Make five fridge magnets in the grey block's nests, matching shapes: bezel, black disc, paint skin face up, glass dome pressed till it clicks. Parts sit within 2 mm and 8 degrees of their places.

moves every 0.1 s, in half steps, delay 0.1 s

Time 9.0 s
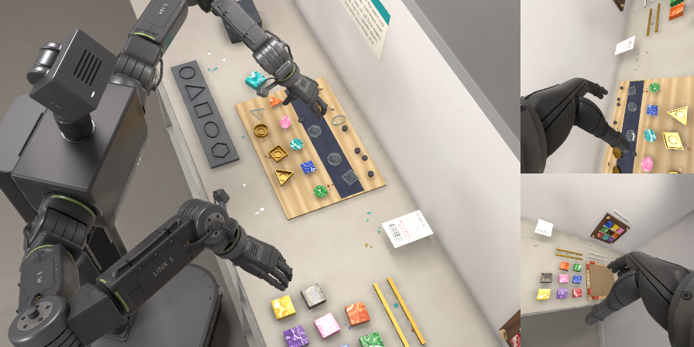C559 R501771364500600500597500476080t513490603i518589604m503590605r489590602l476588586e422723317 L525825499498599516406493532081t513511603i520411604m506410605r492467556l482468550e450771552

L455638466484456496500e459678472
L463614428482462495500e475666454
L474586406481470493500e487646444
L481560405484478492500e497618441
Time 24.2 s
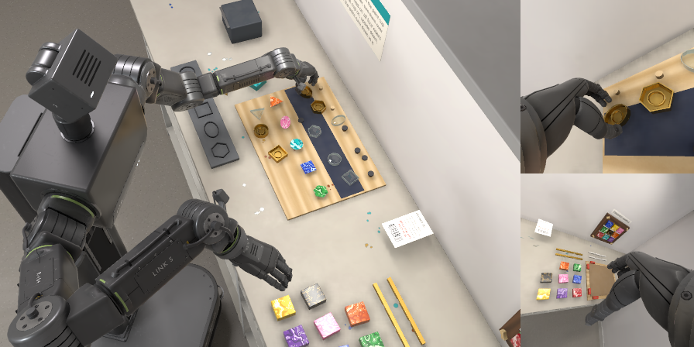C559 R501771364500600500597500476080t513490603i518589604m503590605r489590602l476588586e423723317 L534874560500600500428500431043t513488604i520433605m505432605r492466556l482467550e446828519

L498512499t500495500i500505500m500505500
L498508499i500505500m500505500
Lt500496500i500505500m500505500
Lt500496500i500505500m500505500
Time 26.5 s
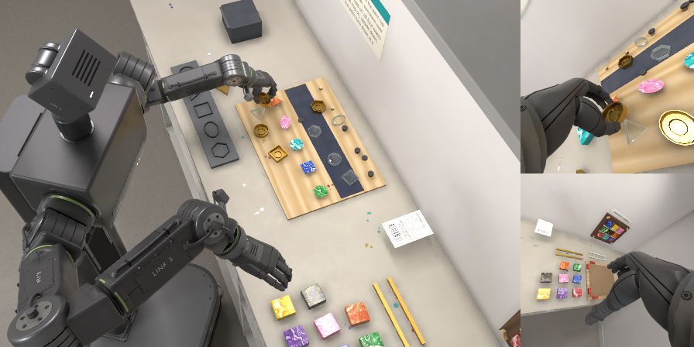C559 R501771364500600500597500476080t513490603i518589604m503590605r489590602l476588586e423723317 L496866541500600501414501448031t513483605i520439605m505439606r492466548l482466544e400829514

L362500434497522501500e353426476
L369500435499522502500e362412479
L379500441497522501500
L403506452498518499500
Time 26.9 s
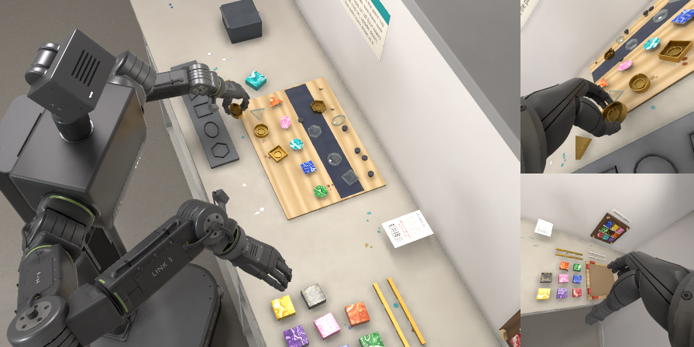C559 R501771363500600500597500476080t513490603i518589604m503590605r489590602l476588586e423723317 L478866532500600500410500457031t513483605i520439605m505439606r492466548l482466544e382821510

L431520467
L460524481
L480518490
L493510497
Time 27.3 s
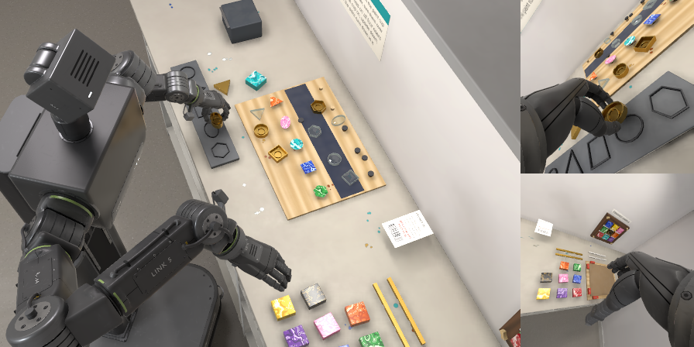C559 R501771363500600500597500476080t513490603i518589604m503590605r489590602l476588586e423723317 L465868525501600500407501464031t513483605i520439605m505439606r492466548l482466544e370812506

hold
hold
hold
hold
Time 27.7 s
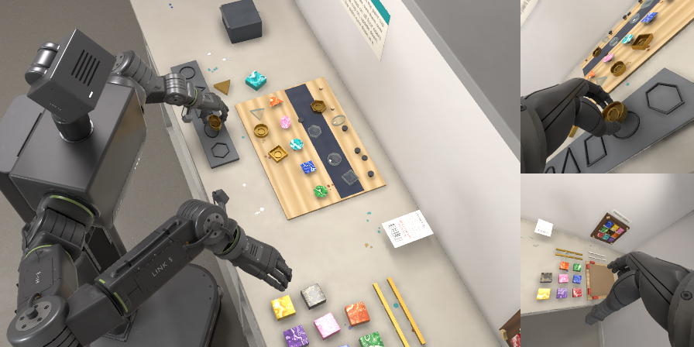C559 R501771363500600500597500476080t513490603i518589604m503590605r489590602l476588586e423723317 L464869525500600499406500465031t513483605i520439605m505439606r492466548l482466544e370812505

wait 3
L499500502
hold
hold
L490504494504500501500
L480510490506502502500
L479518488
L484522492
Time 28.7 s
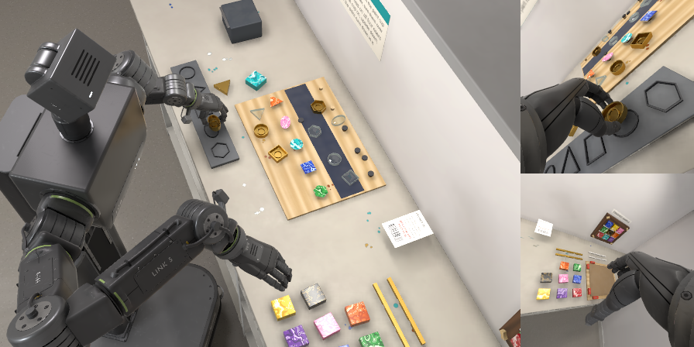C559 R501771364500600500597500476080t513490603i518589604m503590605r489590602l476588586e423723317 L463870524500600501406500465031t513483605i520439605m505439606r492466548l482466544e368811503

L491526496
L496524500t500491498i499505499m501505498r500499499l500499499
L497518501t500497500i500502500m500502500r500499500l500500499
Lt500501500i500499500m500499500r500501500l500500501
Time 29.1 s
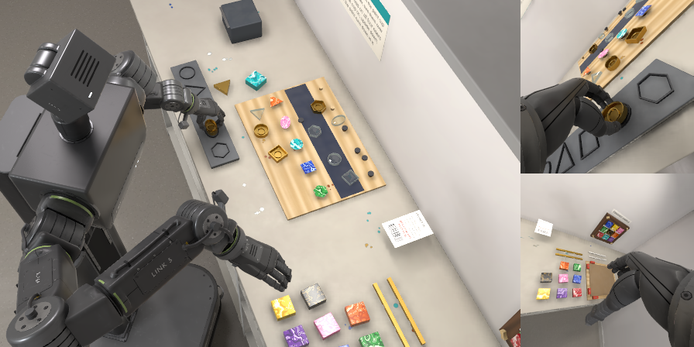C559 R501771363500600500597500476080t513490603i518589604m503590605r489590602l476588586e423723317 L461874523499600502406500465032t513483605i520439605m505439606r492465548l482465543e368812501

Lt500501500i500498500m499498500r500501500l500501501
Lt500501500i500498500m500498500
Lt500502500i500497500m500498500
Lm500497500
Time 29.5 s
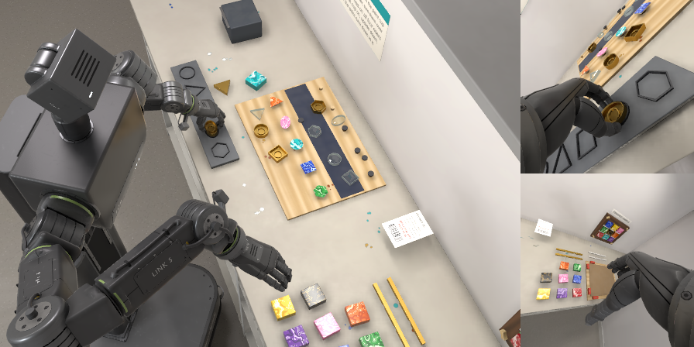C559 R501771363500600500597500476080t513490603i518589604m503590605r489590602l476588586e423723317 L461875523499600502406500466037t513485605i520436605m505436606r492466548l482466544e368812501

L500500500m500498500r500500503l501500501
Lr500501503l500500501
Lr500500506l501501504
hold
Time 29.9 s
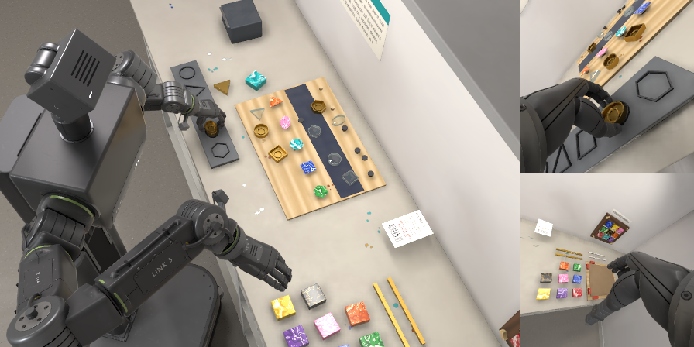C559 R501771363500600500597500476080t513490603i518589604m503590605r489590602l476588586e423723317 L461875523499600502406500465039t513487605i520435605m505434606r492467550l482466545e369812501

Ll500500502
Lr500500502l500500501
L500490500l500500501
L502474501
L522460500t500505500i500495500m500495500l500500502
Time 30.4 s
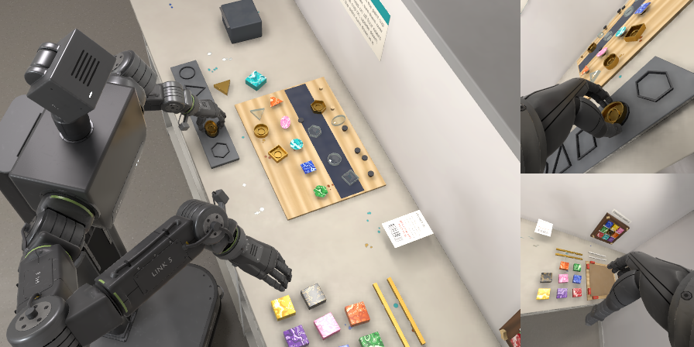C559 R501771363500600500597500476080t513490603i518589604m503590605r489590602l476588586e423723317 L461875523499600502406500465040t513487605i520435605m505434606r492466555l482467548e369812501

L554456499t500506500i500494500m500494500
L587464497
L610478497498500499500e591562552
L624488496e609564557
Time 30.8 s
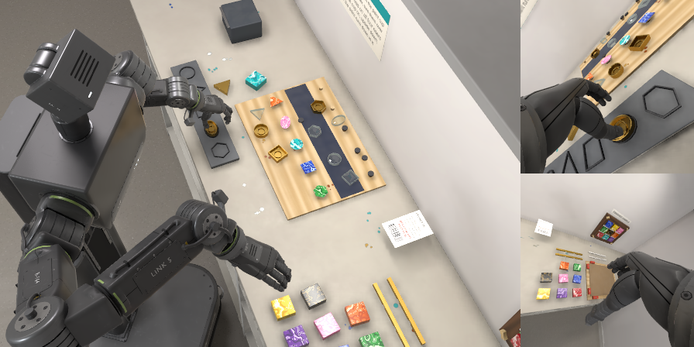C559 R501771363500600500597500476080t513490603i518589604m503590605r489590602l476588586e423723317 L470868523499600502406500466050t513492605i520429605m505429606r492466555l482467550e377818506

L628494496
L623500498499502497500
L608510497
L582520497
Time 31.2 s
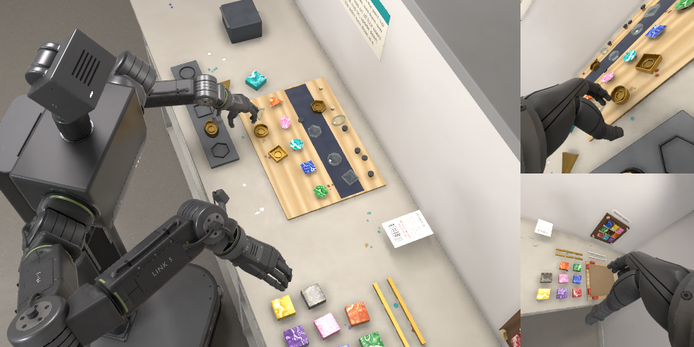C559 R501771364500600500597500476080t513490603i518589604m503590605r489590602l476588586e423723317 L488868522499600501406500466051t513492605i520429605m505429606r492466555l482467550e391826512

L550528498
L524528499
hold
L500510500500500500500
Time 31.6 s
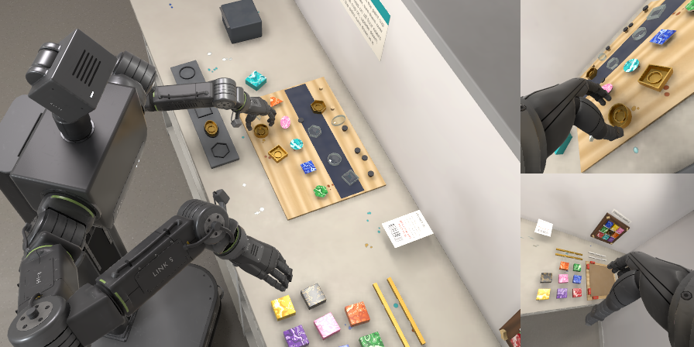C559 R501771363500600500597500476080t513490603i518589604m503590605r489590602l476588586e423723317 L499872522500600500406500466051t513492605i520429605m505429606r492466555l482467550e401830513

L498502499
hold
hold
hold
hold
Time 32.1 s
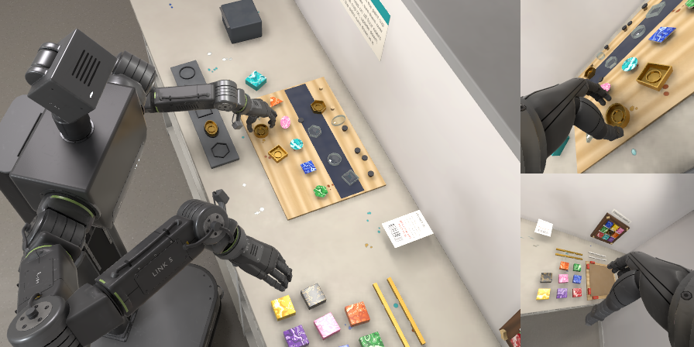C559 R501771363500600500597500476080t513490603i518589604m503590605r489590602l476588586e423723317 L499873522500600500406500466051t513492605i520429605m505429606r492466555l482467550e402830513

L500506500
L500514500498500499500
L500518500
L500518500t500497500i500503500m500503500
L498512499t500495500i500505500m500505500
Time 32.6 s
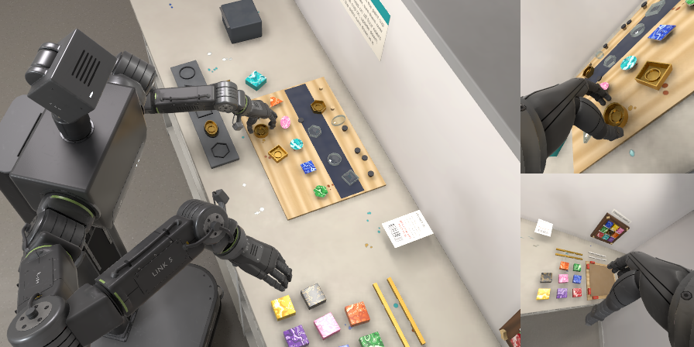C559 R501771363500600500597500476080t513490603i518589604m503590605r489590602l476588586e423723317 L499875522500600500406500466051t513492605i520429605m505429606r492466555l482467550e402831513

L498508499m500505500
Lt500496500i500505500m500506500
Lt500496500i500505500m500506500
Lt500501500i500501500m500501500
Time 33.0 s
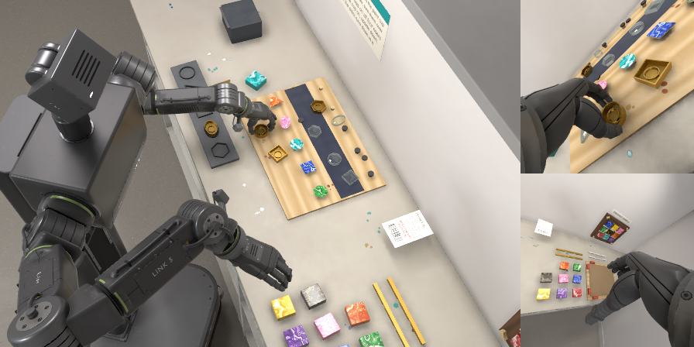C559 R501771363500600500597500476080t513490603i518589604m503590605r489590602l476588586e423723317 L499876522500600500406500466042t513489605i520434606m505434606r492466555l482467550e402831512

Lt500495500i499501500m500502499l500500499
L497500501t500490498i499503499m500504498r500500498l500500498
Lt501486498i499505499m500506498l501500498
Lt501488498r500500497l501500498
Lt501488498i499507499m500507498l501500498
L497488501r500500498l500500498
L497468501t500488498r500500498l500500498
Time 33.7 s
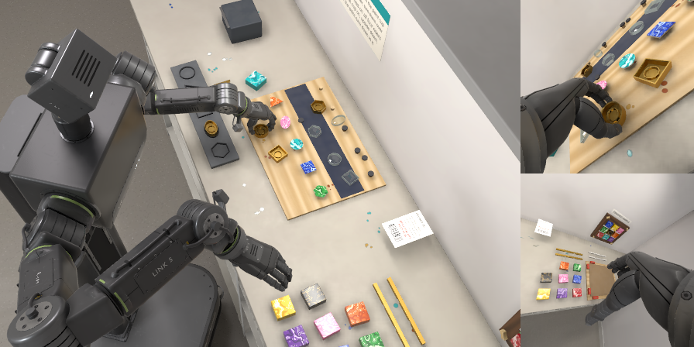C559 R501771363500600500597500476080t513490603i518589604m503590605r489590602l476588586e423723317 L499877522500600500406500466040t513487604i520435605m505435605r492466552l483467547e402831512

L488450510500498500500
L470438529500494500500r500500498l500500498
L444444551500490500500
L422462575500486500500
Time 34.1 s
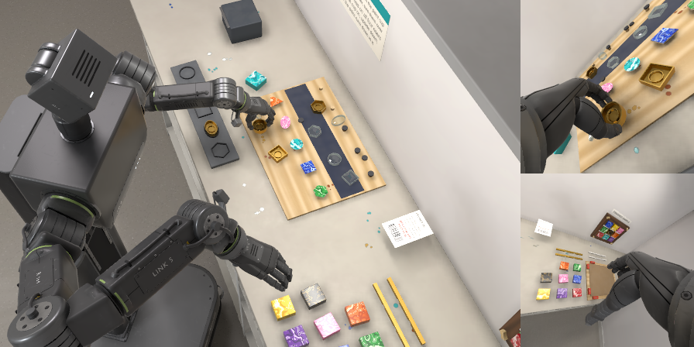C559 R501771363500600500597500476080t513490603i518589604m503590605r489590602l476588586e423723317 L498871523500600500406500466040t513488604i520436605m505435605r492467550l482467545e400830514

L408482589500484500500r499499498l500499499
L401494595500482500500
L398498598502480501500
L398498598502480501500
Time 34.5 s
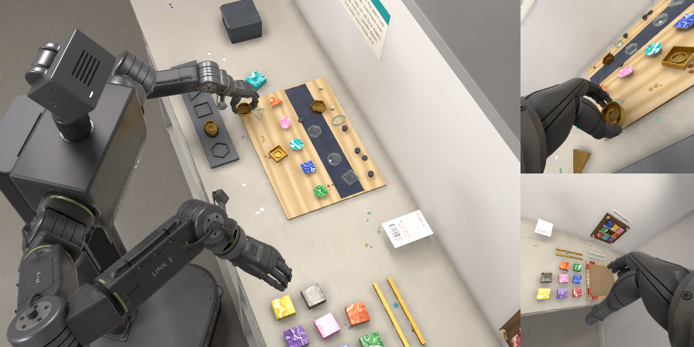C559 R501771364500600500597500476080t513490603i518589604m503590605r489590602l476588586e423723317 L485866536500600499409500458040t513488604i520436605m505435605r492466548l482466544e389823516

L398500598502480501500
L398498598500480500500e447466482
L397500600500480500500e456472481
L396498599500480500500
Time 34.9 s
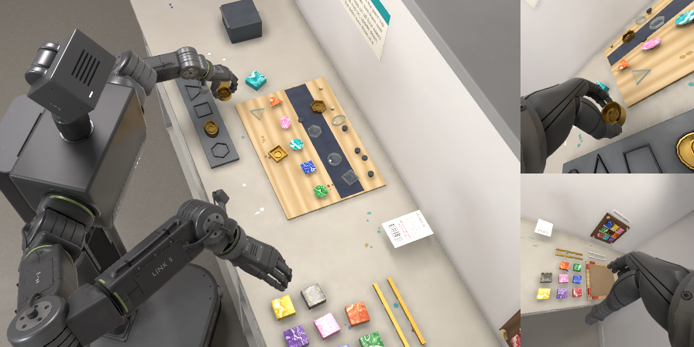C559 R501771364500600500597500476080t513490603i518589604m503590605r489590602l476588586e423723317 L469866552500600499414500448040t513488604i520436605m505435605r491466548l482466544e379815515

L396500597502482501500
L398498598502482501500
L402500593502482501500
L411500588502482501500e487484499
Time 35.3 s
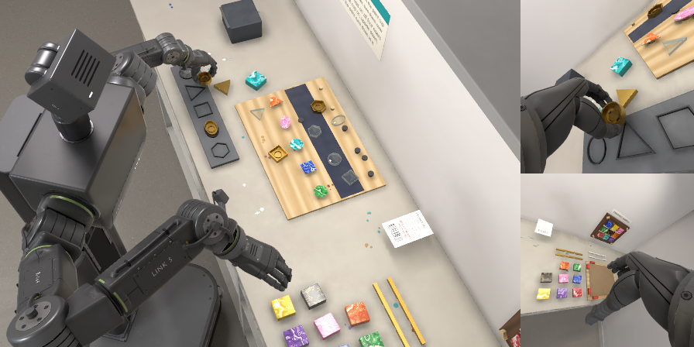C559 R501771364500600500597500476080t513490603i518589604m503590605r489590602l476588586e423723317 L453866567500600499420500440040t513488604i520436605m505435605r491466548l482466544e373809514

L429506569500484500500e499506491
L451518545
L472522523
L488518510
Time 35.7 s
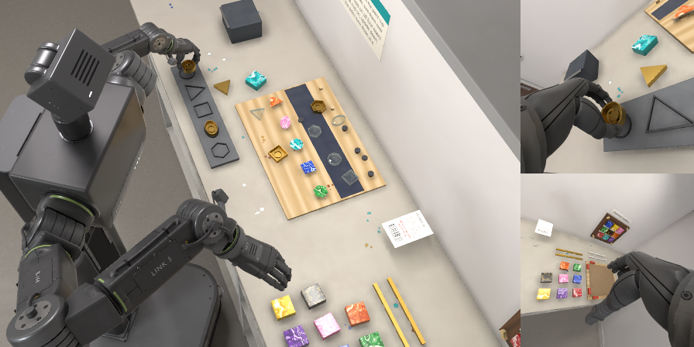C559 R501770364500600500597500476080t513490603i518589604m503590605r489590602l476588586e423723317 L440867579500600499425500433040t513488604i520436605m505435605r491466548l482466544e371808514

L495508502502500501500
hold
L500500500
hold
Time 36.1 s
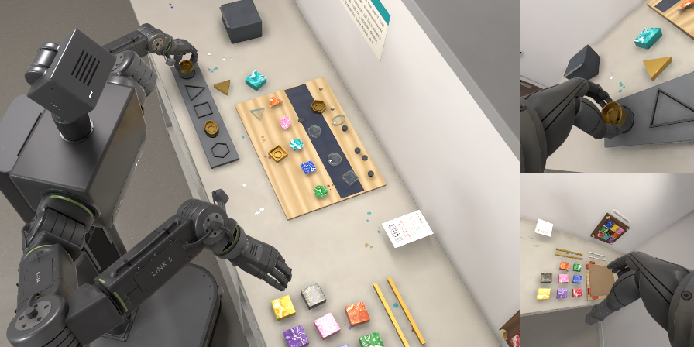C559 R501771364500600500597500476080t513490603i518589604m503590605r489590602l476588586e423723317 L439869581500600500426500433040t513488604i520436605m505435605r491466548l482466544e372809513

hold
hold
L498512499499498497500
L496524499497498497500
L496530499
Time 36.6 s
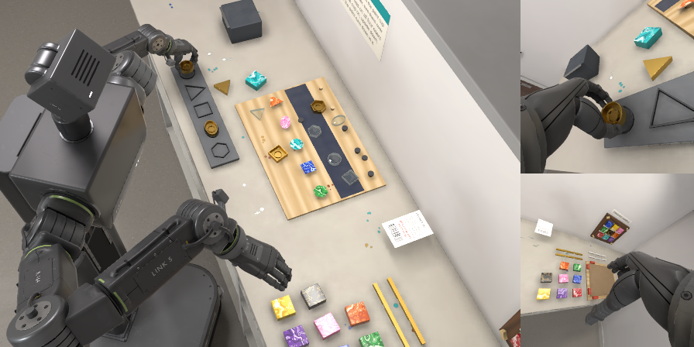C559 R501771364500600500597500476080t513490603i518589604m503590605r489590602l476588586e423723317 L439870581501600500426500433040t513488604i520436605m505435605r491466548l482466544e372809513

L498528499t500490499i500504500m500505500r500499500l500499499
L500520500t500497500i500501500m500502500l500499500
L501512498t500501500i500499500m500499500r500501500l500501500
L499506497t500501500r500501500l500501500
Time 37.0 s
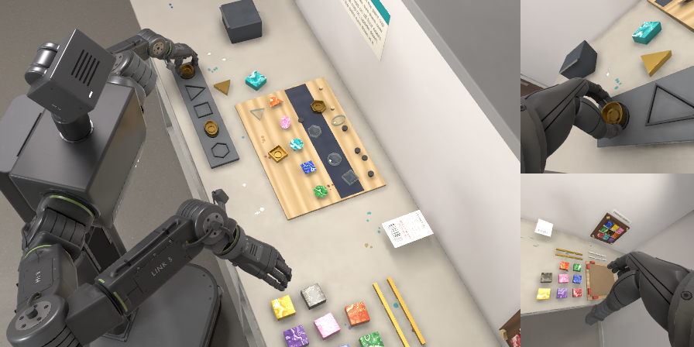C559 R501771364500600500597500476080t513490603i518589604m503590605r489590602l476588586e423723317 L439875581502600499426500432042t513489604i520435605m505435605r492465548l482465543e373811513

Lt500501500i500498500m500498500
Lt500502500i500497500m500498500
Lt500503500m500497500
Lt500502500i500498500r500500501l501500501
Lr500500502l501502502
Li500499500r500499504l501501504
